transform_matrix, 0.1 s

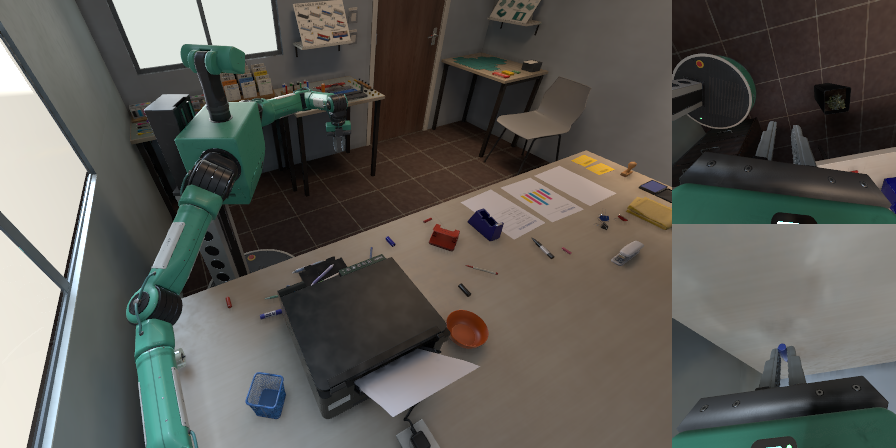R 244 -1067 45, 31 -56 -76, 88 48 1, 11. L 464 270 226, 4 -4 -100, 100 9 3, 23. Base. Camera 495 -1055 927, -3 75 -67, 100 2 -2
right matrix: -0.356 0.880 0.315 0.244 0.676 0.475 -0.563 -1.067 -0.645 0.012 -0.764 0.045; gripper: 0.011
left matrix: -0.085 0.996 0.036 0.464 0.996 0.087 -0.037 0.270 -0.040 0.032 -0.999 0.226; gripper: 0.023
base: 0.000 0.000 0.000

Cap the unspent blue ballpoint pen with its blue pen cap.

right matrix: -0.442 0.829 0.343 0.250 0.642 0.559 -0.525 -1.049 -0.627 -0.012 -0.779 0.096; gripper: 0.000
left matrix: -0.217 0.972 0.086 0.474 0.969 0.225 -0.101 0.221 -0.118 0.062 -0.991 0.191
base: 0.000 0.000 -0.001
